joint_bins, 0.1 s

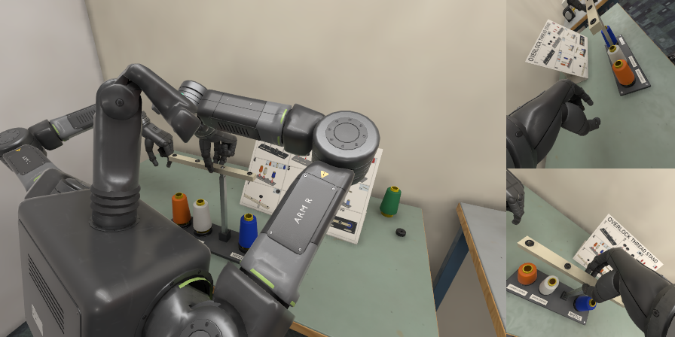R joints 136 4 -78 105 85 -92 90, 397 122 999, 0 5 -100, 97 26 2, 17, tips 15 30 124, 23 62 125, 6 62 125, -10 43 56, -22 42 51. L joints 55 97 -23 107 127 -78 -45, 404 401 908, 0 0 -100, -50 87 0, 17, tips 15 -25 124, 15 -70 126, 6 -43 74, -9 -40 66, -21 -39 59. Torso joints 125. Base. Camera -30 -364 1333, 68 56 -47, 64 -77 1

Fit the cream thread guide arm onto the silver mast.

127 128 127 129 127 129 129 6 128 128 128 128 128 128 128 128 128 128 128 128 128 128 128 128 128 128 128 128 128 128 44 128 128 128 128 128 128 128 128 128 128 128 128 128 128 128 128 128 128 128
